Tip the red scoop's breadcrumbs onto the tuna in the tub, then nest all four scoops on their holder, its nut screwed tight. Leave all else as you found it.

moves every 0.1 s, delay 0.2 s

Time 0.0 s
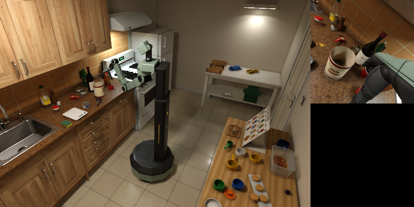C531 R352745802500600500404500527115t519487648i527625649m505626650r484626645e419756760

hold
Rm500498500
Ri497500500m500477498r500488501
Ri495500500m501448482r500451492
Ri493500499m502436455r502430465
Rm502454450r503441438
Rm502481465r503473446
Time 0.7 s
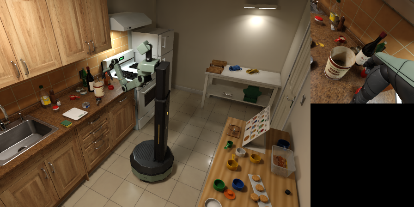C531 R352745802500600500404500527098t519487648i523624649m506584639r483591643e419756760

Rr501495471
Rm500499493r500500491
Ri500501500m500500494
R499500500499502500500t500503501i500497500m500500496r500500499
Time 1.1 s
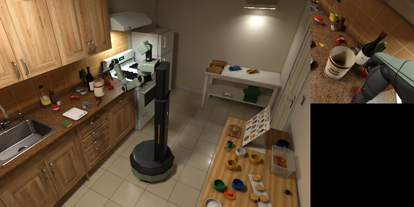C531 R352745802500600500404500527081t520487647i520621650m508553595r486548581e419756760

R498500500497505501500t500507501i500493500
R496499499496510502500t500510501i500491500
R495499499494515503500t500511500i500491500
R493499498492519504500t500510500i500495500
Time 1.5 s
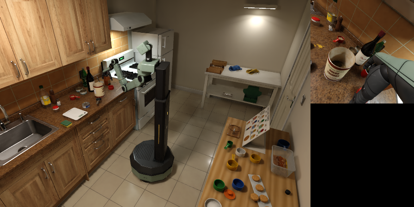C531 R352745802499600497406500533072t520492649i520615650m508553590r487548580e419756760

R492500498490522505500t500501500
R492500498490525507500t500510501i500488500m500500498r500500498
R492499497491526508500t500502500i500498500m500499500r500501500
R491499496492526509500t500503500i500498500m500499500
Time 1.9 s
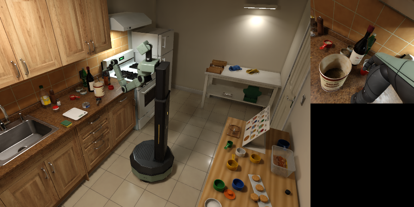C531 R348745800489598485420500560060t520501649i520608650m508553590r486548580e418757758

R491500496492526510500i500505500m500500501r500500501
R492500496493525511500
R492500496495525511500
R492500495496526511500
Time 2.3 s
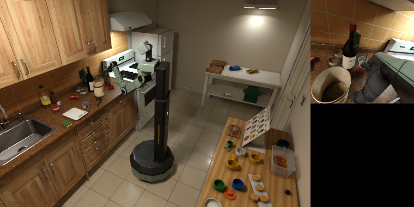C531 R343744799468593481450500587054t520505649i520605650m508552590r487549580e418761753

R492500493497525512500
R492500494498522511500
R493501495499519509500
R495501496500514506500
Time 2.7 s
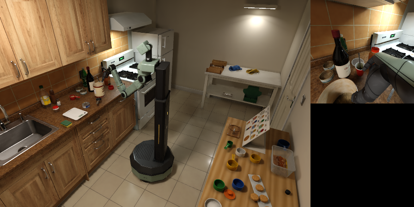C531 R339744797447584492486500599055t520505649i520606650m508552590r487548580e417767744

R497500498500509504500
R498500499500505502500
R499500499500502501500
hold
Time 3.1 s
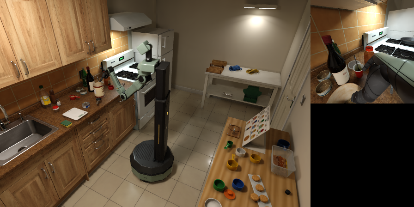C531 R337743796439579503505501600055t520505649i520606650m508552590r487548580e417770737

hold
B501500501
B506500509
B516500522
R497502499 B525501535
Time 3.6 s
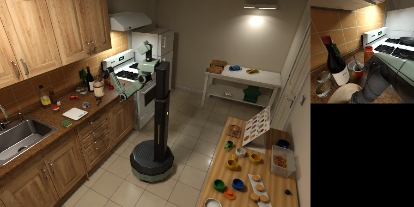C531 R336743796438579503506500600055t520505649i520606650m508552590r487548580e416770737

B533501546
R496502498 B538502551
B540502554
B538502552
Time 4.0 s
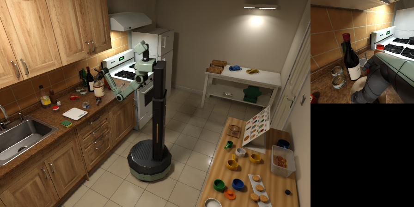C531 R317744782438579497496501600055t520505649i520606650m508552590r487548580e403771731

B533501545
B526501536
B517501524
R503498501 B507500510
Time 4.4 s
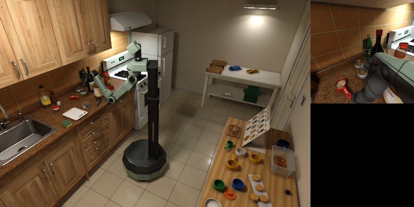C531 R289744756440579488481500598055t520505649i520606650m508552590r487548580e382770719

R504498503
hold
hold
R498501499
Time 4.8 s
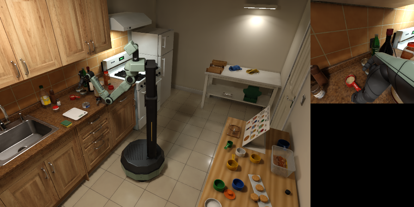C531 R283744748440579485476500597055t520505649i520606650m508552590r487548580e377770715

hold
hold
hold
hold
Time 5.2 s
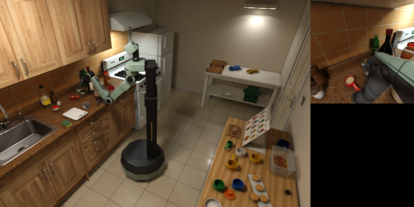C531 R283744749440579485476500597055t520505649i520606650m508552590r487548580e377771716

hold
R493506502
R486513504
R478521507
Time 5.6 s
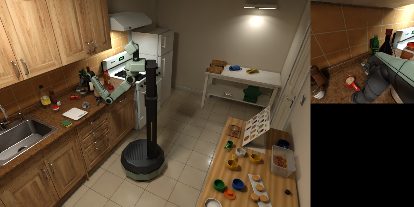C531 R283744749440579485476500597055t520505649i520606650m508552590r487548580e377771716

R471527508
R467531509
R465531510
R465531510
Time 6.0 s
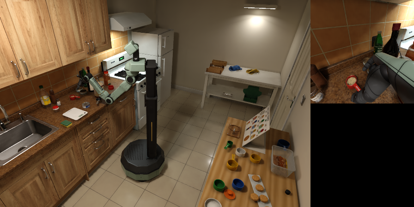C531 R273752752441579485476501597055t520505649i520606650m508552590r487548580e377770716

R466531510
R468530509
R470527508
R477520507
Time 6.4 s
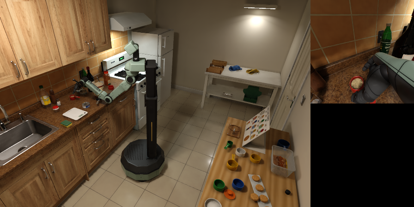C531 R258766756441579485476501597055t520505649i520606650m508552590r487548580e374768717

R486513505
R494505502
R498501500
hold
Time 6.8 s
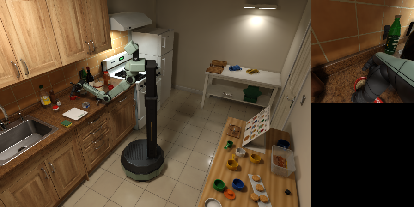C531 R248776759441579485476501597055t520505649i520606650m508552590r487548580e370763718

hold
R503505500501500500500
R505511501501499500500
R505516501
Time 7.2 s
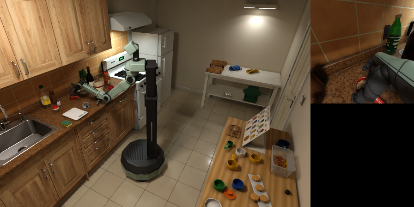C531 R247776759440579485476501597055t520505649i520606650m508552590r487548580e370763718

R505517501i500499500
R503516500t500503500i500496500
R501512500
R500506500t500503500i500496500
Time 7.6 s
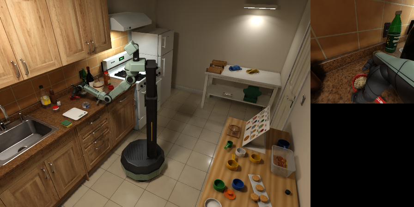C531 R249783760440579485475500597055t520505649i520606650m508552590r487548580e373767718

Rt500503500i500496500
Rt500503500i500496500
Rt500503500i500496500
Rt500503500i500496500
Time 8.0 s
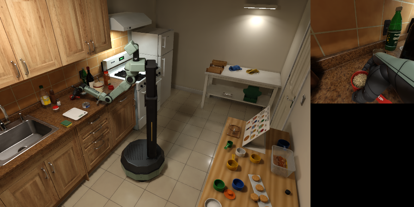C531 R250786760440579485476500597048t520509649i520600650m508552590r487548580e374768717

Rt500504500i500495500
Ri500495500
Rt500504500i499500500
Rt500506499i500494499m500500499r500500499
Rt500513499i501487499m500500496r500500496
R500498500t501518498i503480497
R500490500500499500500t501518498i502481497m500500496r500500496
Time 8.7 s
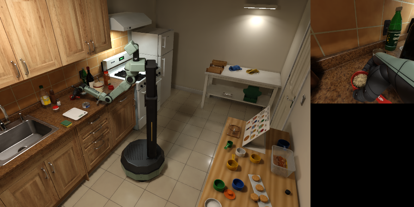C531 R250786760440579485476500597041t520514649i519595650m508552589r487548579e374768717

R500480499500498500500t501521498i502479497m500500496r500500497
R502472496500494500500i502480497m500500496r500500497
R504470494500489500500m500500496r500501497
R505475492500485500500
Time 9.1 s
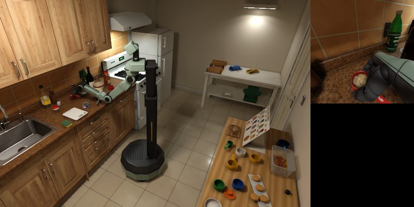C531 R250780759441579484473500596040t519514649i519593650m508553583r487549574e373767718

R505481491500482500500t502521497m500500496r500501497
R504485491500482500500
R505487491500482500500m500500497r500501497
R505488490499482500500m500501498
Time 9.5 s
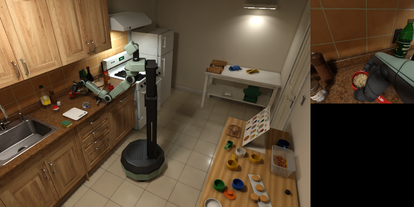C531 R252770755446579471451499587040t519514649i520593650m508553579r486550570e374766721

R505489491499482500500
R505491490500482500500m500501499r500501499
R505492491500482500500
R504492490499482500500
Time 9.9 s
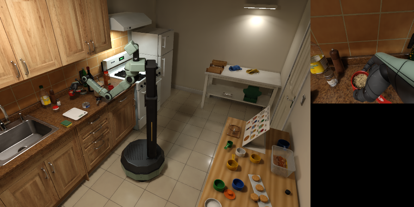C531 R254765750456579458430499571040t519514649i520593650m508554576r486551568e373764726

R504492491499482500500
R505493491500482499500
R505493490500482499500
R505493490499482500500
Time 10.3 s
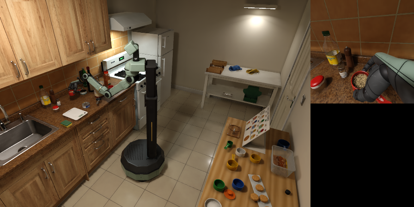C531 R257762745469579447413499549040t519514649i520593650m508554576r486551568e372760731

R505494491499482500500
R505494491500482500500
R505494490500482500500
R505494490499483500500
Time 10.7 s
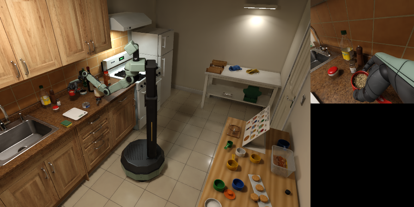C531 R260759740485579441403500524040t519514649i520593650m508554576r486551568e369754735

R504495492499485500500
R503496494500489500500
R502497496500492500500
R501498498
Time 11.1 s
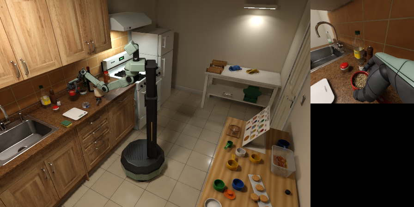C531 R262757736500579439400499499040t519514649i520593650m508554576r486551568e365745739

R501499499
hold
hold
hold
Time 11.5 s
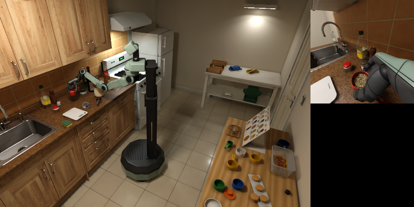C531 R263756735503579439400499494040t519514649i520593650m508554576r486551568e363742739

B497500503
B493500509
B487500515
B482500521
R501498499 B476499527
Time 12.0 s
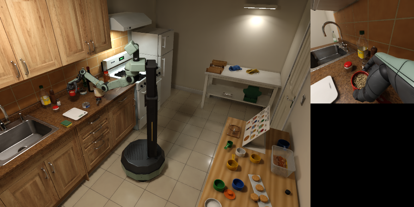C531 R263757733504579439400500493040t519514649i520593650m508554576r486551568e364743738

R501499499 B472499533
B467499537
R501499500 B463499542
B459498548
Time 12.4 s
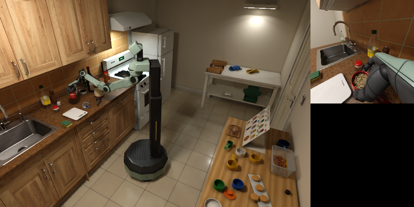C531 R271757716509579439401499485040t519514649i520593650m508554576r486551568e371743730

R501499499 B455498553
B452498555
B449497559
R501499501500499500500 B446497563
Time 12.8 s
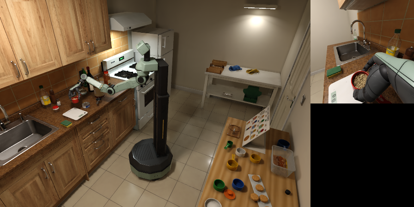C531 R289757690517579441404499471040t519514649i520593650m508554576r486551568e386743718

R501499500t503521498 B444497563
B443496565
B442496568
B442496567
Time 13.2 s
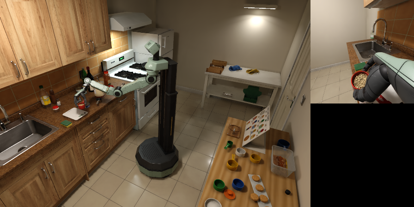C531 R317757659529579446412500453040t519514649i520593650m508554576r486551568e407742705

B442496566
B442496566
B443496565
B445496563
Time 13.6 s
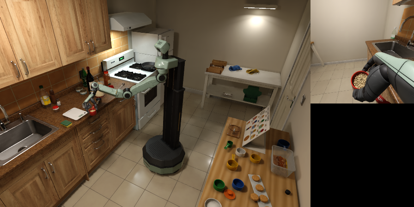C531 R354757632540579453424500435040t521514649i520593650m508554576r486551568e432742696

B447497560
R499500500 B449497558
B451497556
B455497552
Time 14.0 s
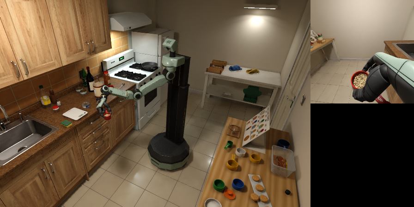C531 R394756615548579462438500421040t521514649i520593650m508554576r486551568e458742693

Rt500521498 B459498547
R499500500 B463498542
B467498538
R499500500 B472498532
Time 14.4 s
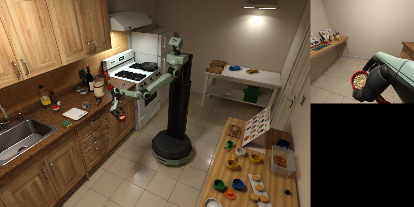C531 R429756606553579470452499412040t520514649i520593650m508554576r486551568e479742694

R499500500 B477499525
B481499519
B486499514
R498500501 B492499509
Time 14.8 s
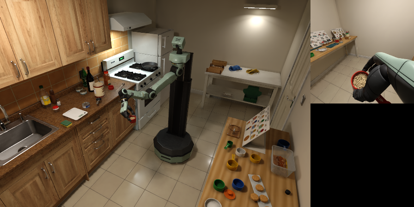C531 R452756604556579476462499408040t520514649i520593650m508554576r486551568e492742696

B498499505
B505499507
B514499515
R500501498 B523500526
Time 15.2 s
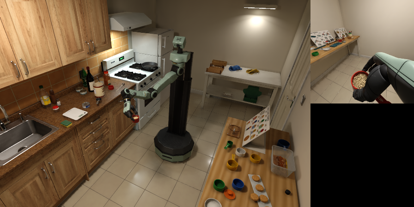C531 R457756605557579477464499407040t520514649i520593650m508554576r486551568e496742698

R501502496 B531500536
R503502496501500500500 B538501543
B545502549
R501500499 B551503553
